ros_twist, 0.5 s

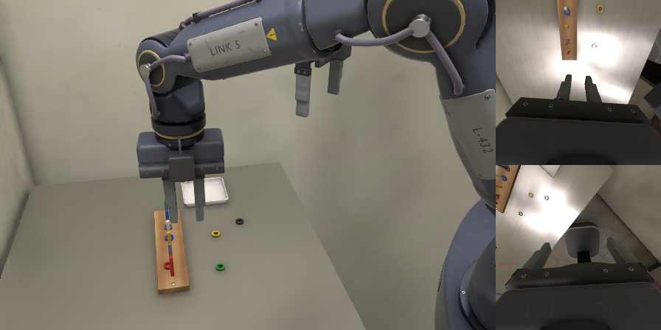R 445 21 1089, 0 0 -100, 0 -100 0, 110. L 496 326 1005, -1 0 -100, -76 -65 1, 26. Camera 106 750 1411, 48 -72 -50, -83 -56 0

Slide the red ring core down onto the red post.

right_twist: {linear: {x: 0.000, y: 0.000, z: 0.000}, angular: {x: 0.00, y: 0.00, z: 0.00}}
right_gripper: {position: 0.110}
left_twist: {linear: {x: 0.098, y: -0.023, z: -0.113}, angular: {x: 0.00, y: -0.01, z: -0.56}}
left_gripper: {position: 0.026}
